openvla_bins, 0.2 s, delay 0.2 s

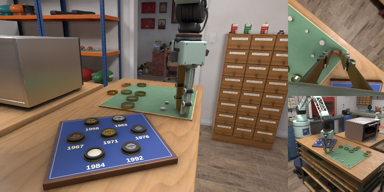R 148 37 706, -2 95 31, 21 31 -93, 42. Base. Camera 1155, 2 -95 -31

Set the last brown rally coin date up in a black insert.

128 128 128 128 128 128 36 128 128 128
